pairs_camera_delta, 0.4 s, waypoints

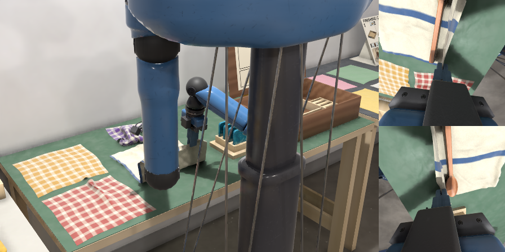R 10 59 1692, -7 85 52, -59 -46 67, 3. L -122 99 1616, -7 86 51, 58 45 -68, 3. Base. Camera 1678, -1 -91 -42

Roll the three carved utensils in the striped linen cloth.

R: position x=-17 y=-11 z=+21 rotation rx=+0.2 ry=+0.0 rz=+0.1 grip=+1 | L: position x=-18 y=-9 z=+22 rotation rx=-2.9 ry=+0.9 rz=-1.8 grip=+1 | base forward=+0 left=-1 turn_left=+0.0
